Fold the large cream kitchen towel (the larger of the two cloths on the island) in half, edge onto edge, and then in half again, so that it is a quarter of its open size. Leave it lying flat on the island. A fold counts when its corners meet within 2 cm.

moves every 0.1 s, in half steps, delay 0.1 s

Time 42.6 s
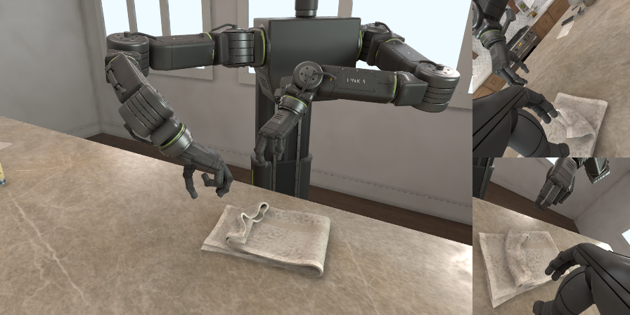C523 R485583404501600500597499523037t513514604i520564605m505564605r492534555l482533550e439526464 L523583444499600499574501567037t512485604i520436605m505436605r492466556l482467550e616543457

R498496500500502502500
hold
hold
hold
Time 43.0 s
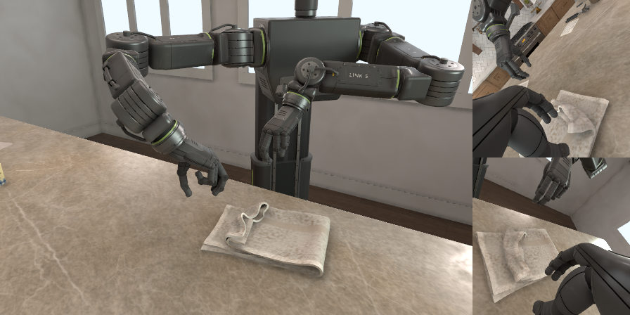C523 R484582403500600500598500522037t513514604i520564605m505564605r492534555l482533550e439526464 L523582445499600500573501568037t512485604i520436605m505436605r492466556l482467550e617542457

hold
R502498504
R513500507500494500500t500494500i500506500m500506500
R531506516500486500500t500488500i500512500m500512500
R554514524500474500500t500484500i500516500m500516500
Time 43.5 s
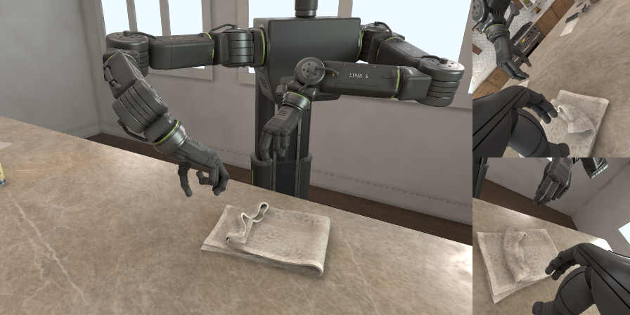C523 R485583404500600500597500524048t513509604i520570605m505570605r492534555l482533550e439526464 L523582445500600500573500568037t512485604i520436605m505436605r492466556l482467550e617542457

R575522533500464500500t500484500i500516500m500516500
R587528538500456500500t500489500
R591532539500454500500
R591538539500452500500e544508449
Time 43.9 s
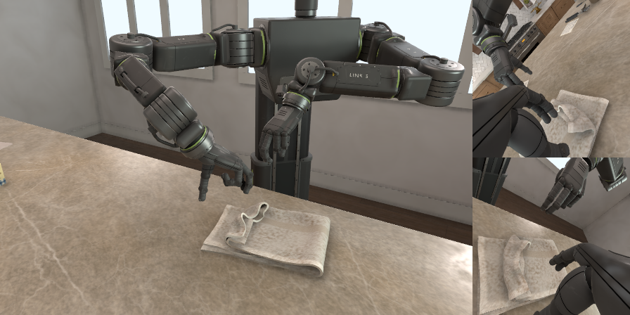C523 R500588410500600500588500548081t513493604i520586605m505586605r492534555l482533550e443527459 L523582445500600500573500568037t512485604i520436605m505436605r492466556l482467550e617542457

R591542537500452498500e552506446
R589548536500452498500e558512446
R589550532500452498500
R576556528500452500500
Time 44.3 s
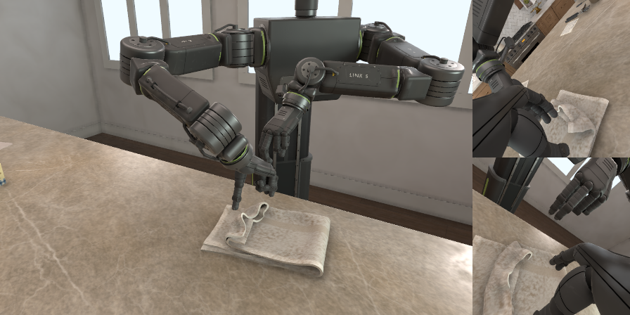C523 R512595414500600500574500568081t513493604i520586605m505586605r492534555l482533550e452529450 L523582445500600500573500568037t512485604i520436605m505436605r492466556l482467550e617542457

R560556526500454500500 L502498502
R536564521500460500500e556518464
R513574519498468500500e542518475
R493574519498478500500e529520484
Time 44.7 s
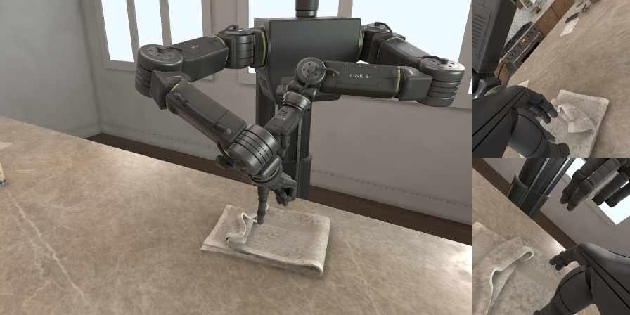C523 R520606418500600501555500583081t513493604i520586605m505586605r492534555l482533550e461532444 L523582445500600500573501568037t512485604i520436605m505436605r492466556l482467550e617542457

R479562518
R467540518500494500500
R453520519
R444506524
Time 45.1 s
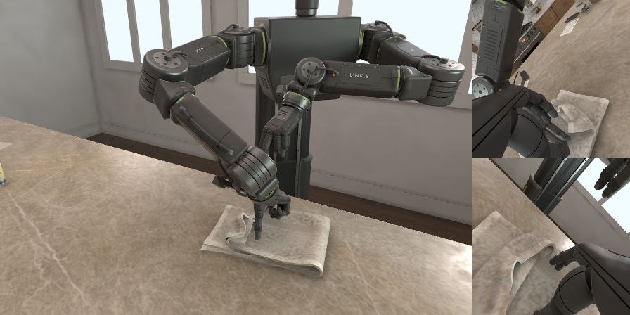C523 R514614421500600500550500586081t513493604i520586605m505586605r492534555l482533550e461535444 L523582445500600500573501568037t512485604i520436605m505436605r492466556l482467550e617542457

R438500527
R436498527
R438496527
R442494524
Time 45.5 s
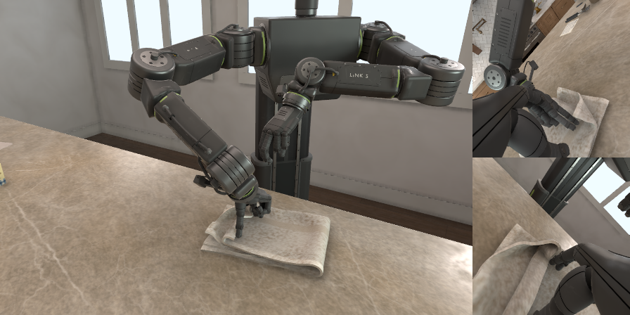C523 R505614424500600500550500586081t513493604i520586605m505586605r492534555l482533550e453535450 L523582445500600500573501568037t512485604i520436605m505436605r492466556l482467550e617542457

R449490522
R461480517e472482524
R473464514
R480440503500508500500
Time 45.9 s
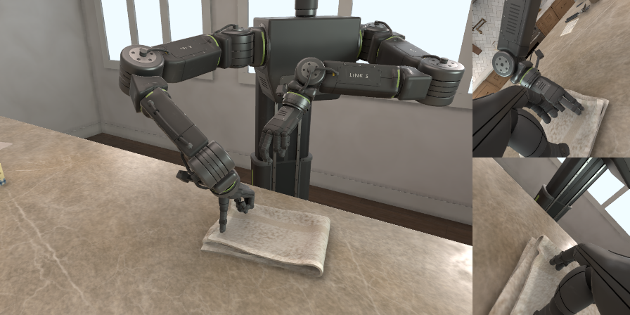C523 R497611427500600500550500586081t513493604i520586605m505586605r492534555l482533550e447532455 L523582445500600500573500568037t512485604i520436605m505436605r492466556l482467550e617542457

R485414489500520500500
R484398469500534500500
R478392449500542500500e483460519 Le500498500
R469400434500548500500e495452508
